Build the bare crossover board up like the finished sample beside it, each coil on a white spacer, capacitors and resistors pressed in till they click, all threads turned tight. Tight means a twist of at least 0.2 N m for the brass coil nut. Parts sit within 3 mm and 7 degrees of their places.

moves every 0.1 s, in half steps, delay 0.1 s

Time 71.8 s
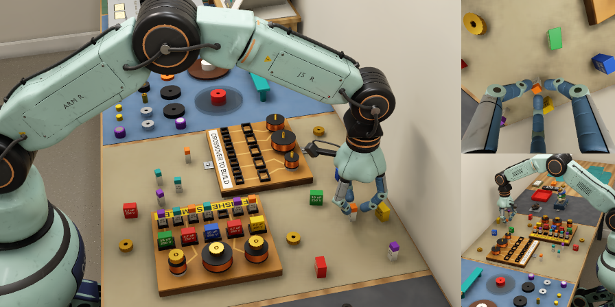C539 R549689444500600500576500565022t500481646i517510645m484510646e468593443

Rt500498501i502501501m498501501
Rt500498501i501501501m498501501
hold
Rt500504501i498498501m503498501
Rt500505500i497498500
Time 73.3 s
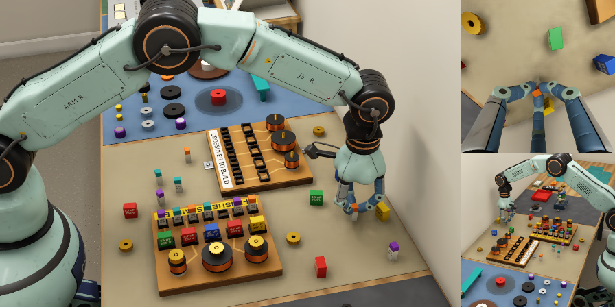C539 R549690444500600500576500565008t500488646i508505646m489508646e469594443

R498478502t500512494m515489491
R493464507m515489490
R487454516t500513494i487492492m516489490
R472448531t500513493i486492491
R456448549t500514493m517488489
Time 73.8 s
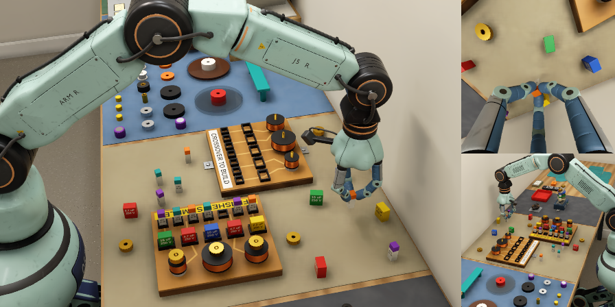C539 R545679448500600500576500565007t500488646i508504645m489508646e464587445

R441458564
R433466575t500514492i485492490m517488488
R429476578t500515492m518487488
R427484578t500516491i483490488m520486486
R426492580t500517491i482490488
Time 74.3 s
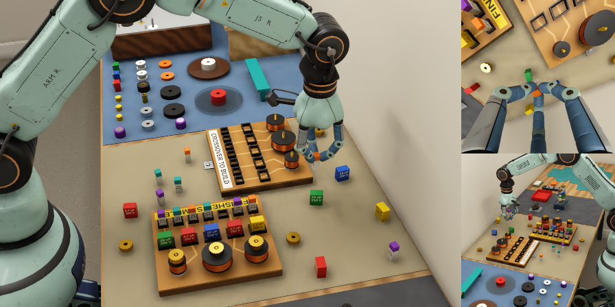C539 R530672466500600500576500565007t500488646i508505645m489508646e453575451

R426494582
R426498582
R426500580
R428500580500502500500
R428502580
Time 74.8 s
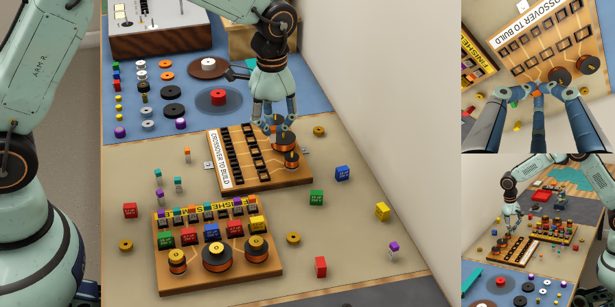C539 R509671488500600500576500565006t500488646i507505645m489508646e440567457

R428504580
R431508577
R436512570
R444518559
R459524543t500517490m520485485
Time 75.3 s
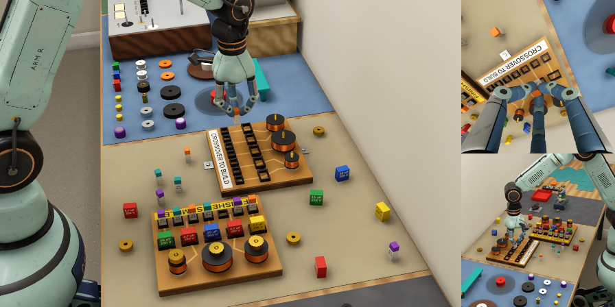C539 R491673508501600500576500565006t500488646i507505645m489508646e433564463

R472528531
R484524519
R492520509
R498512502
hold
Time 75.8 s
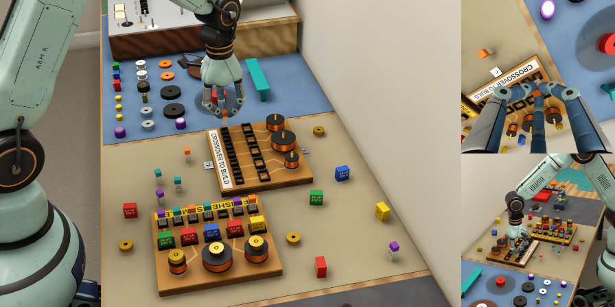C539 R485679515500600500576500565006t500488646i507505645m489508646e434565467

Ri483491489
hold
hold
R500502502498500500500
R497506504494498501500
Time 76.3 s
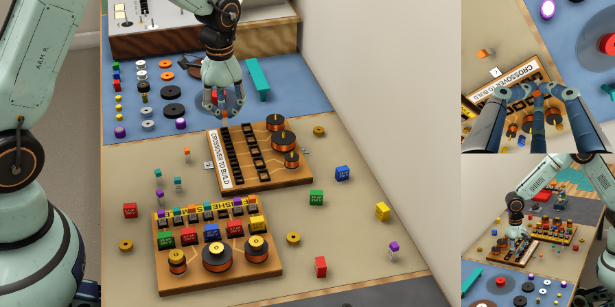C539 R485679515500600500576500565006t500488646i507505645m489508646e434565467

R495508505490498500500
R497510504
R500510502
R500510498
R500512500
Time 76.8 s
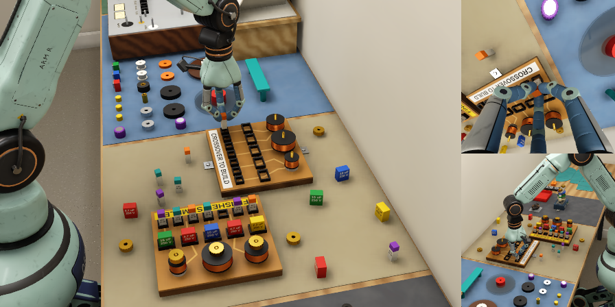C539 R484682515500600495576503565006t500488646i507505645m489508646e435567470

R500512500
R500510500
R500510500
R500514500
R500516500
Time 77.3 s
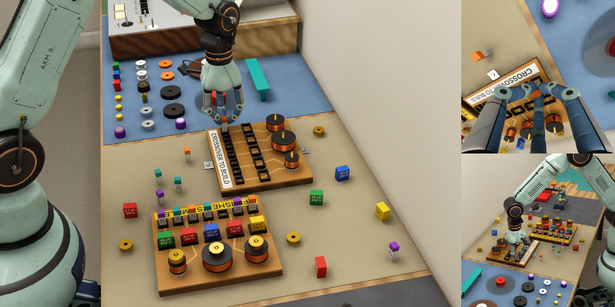C539 R485684515500600495576503565006t500489646i507505645m489508646e436568470

R500518500
R500520500
R500520500i485491489m520484485
R500524500i483489487m521487486
R502500500
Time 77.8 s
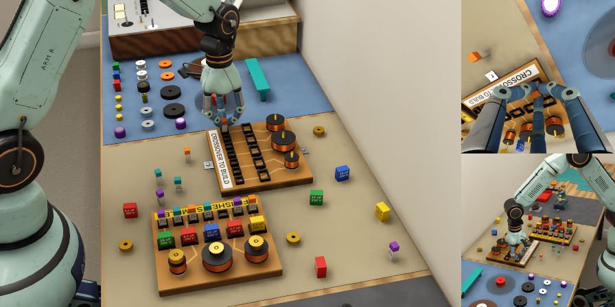C539 R485686515501600495576502565005t500488646i506504644m489507645e437569471

hold
R500500500
R500500500
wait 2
R500500500t500511494i489494493m514491491
Rt500503499i497498499m503498499
Rt500498500i501501500m499501500
Rt500497500i503502500m497502500
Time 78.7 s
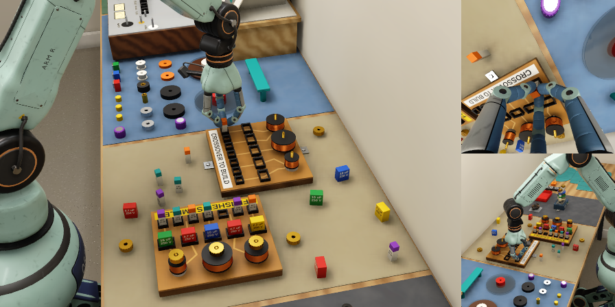C539 R485686516500600495576503565006t500487646i506504644m489508646e437569471

Rt500494499i507504500m495503499
Rt500492500i511506502m493503500
Rt500494500m495501500
Ri506503502m497500501
R500496500
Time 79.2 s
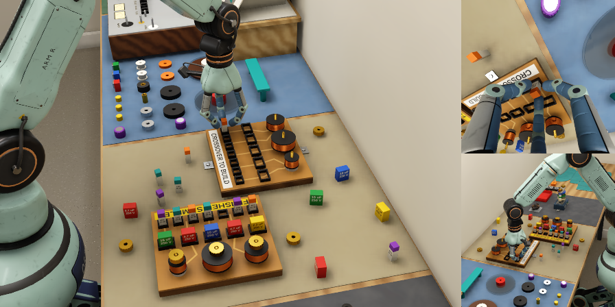C539 R485686516500600495576503565025t500478646i517510645m482511646e437569471

R500486500
R503476496
R515464486
R529458473500504500500
R551466455500508498500i501501500
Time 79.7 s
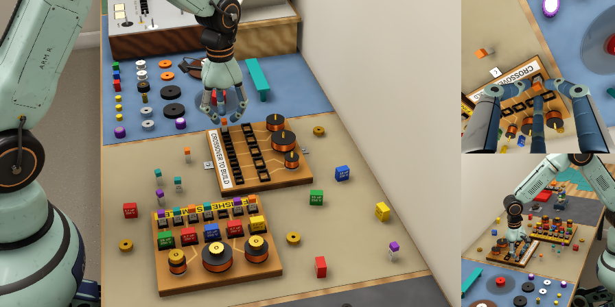C539 R486681514500600495576503565027t500478646i518510646m481511647e435567469

R568480439501514496500
R576490433501518494500
R576496431503520492500
R578500431504522491500
R578502429504524491500
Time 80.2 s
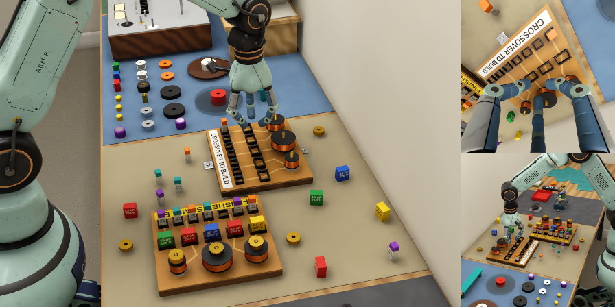C539 R504675498504600497584499554028t500478646i519511646m481511647e438567462

R578500429503524492500
R576500431503522492500
R576502431503522492500
R578500429504524491500
R576500431506524491500
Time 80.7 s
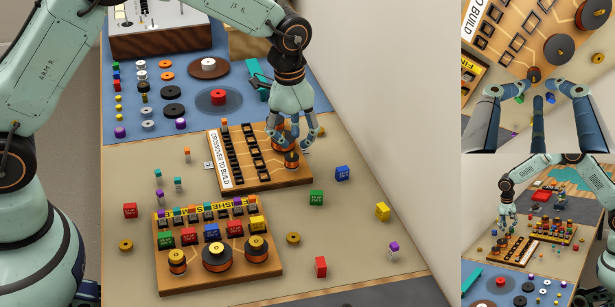C539 R525675479510600500593491534028t500478646i519511646m481511647e447571456

R576500431505524493500
R578502431505522493500
R576504433505522493500
R576506433505520493500
R573510434505518493500
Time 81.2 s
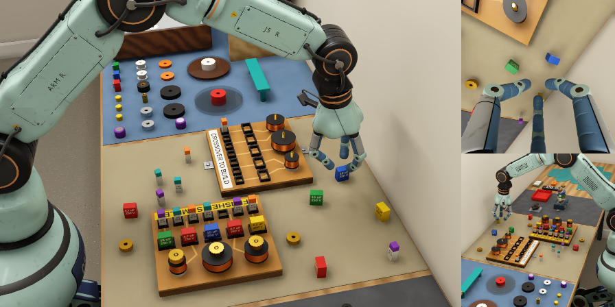C539 R549675458517599502598483510028t500478646i519511646m481511647e460582447

R564514443503512494500
R554518451503508496500
R541524463
R529526475500502498500
R517522487
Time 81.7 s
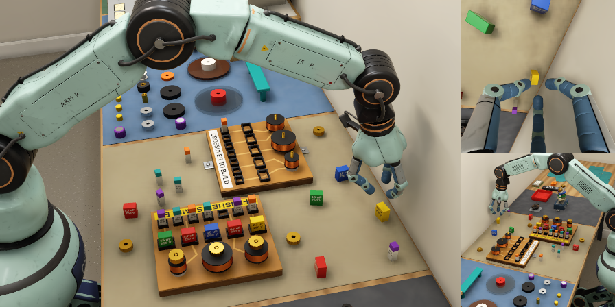C539 R563680445519598504598481502028t500478646i519511646m481511647e468592443

R507516493
hold
R500504500
Ri499501501
hold
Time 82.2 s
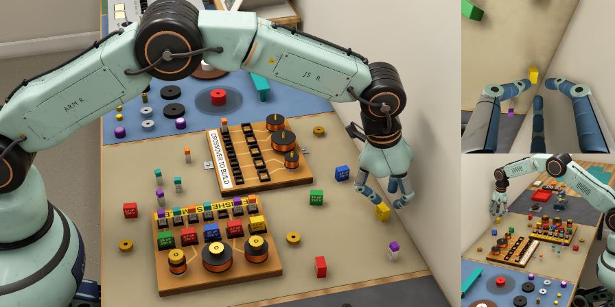C539 R565683443520598504598480501028t500478646i519511646m481511647e470595442

hold
hold
R498510500500504500500
R496520499
R496530499
R498534498500502500500
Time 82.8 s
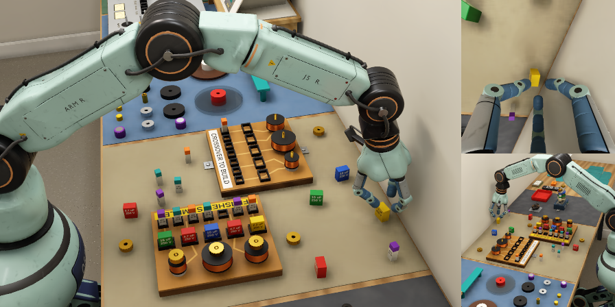C539 R564686443520598503598480500028t500478646i519511647m481511647e470595442

R500528500
R500518500
R500510500
hold
hold
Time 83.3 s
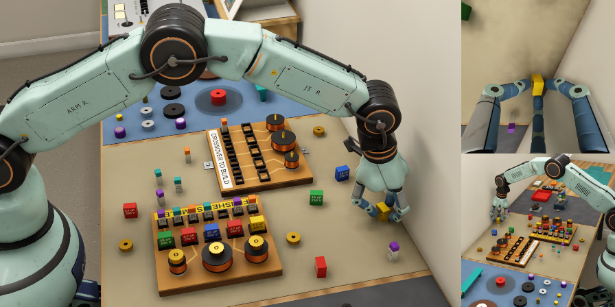C539 R564692443520598503598480499028t500478646i519511647m481511647e471598442

hold
Rt500504500i495496499m504497500
hold
Rt500504501i495497500m504497500
Rt500504501i496498500m505498500
Rt500499500i501500500m505498500
R500500500m505498500
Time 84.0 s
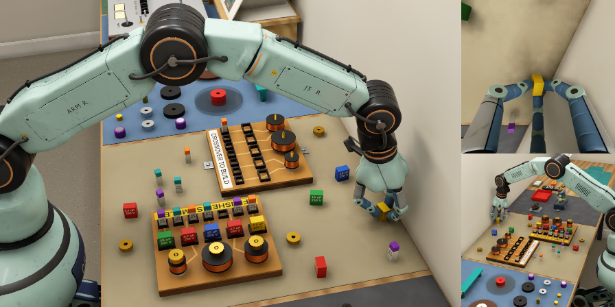C539 R564692443520598503598480499018t500482647i514509647m486508647e471598442

Rt500503499i497498499m501499499
Rt500510497i489494495m507495495
Rt500512496i486492493m510494493
Rt500512495i486491492m513493492
R500494500t500513493i484489490m514492491
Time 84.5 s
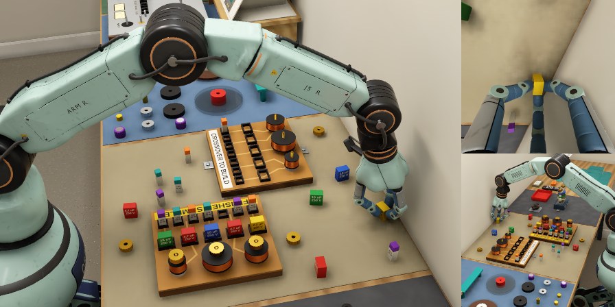C539 R564692443520598503598480499013t500484647i512508646m490506646e471598442

R500486500t500514493i483489490m515491491
R495472503i483488489m515491491
R490456510t500515493
R479446527i482488488m515491490
R461446544500502500500t500515492
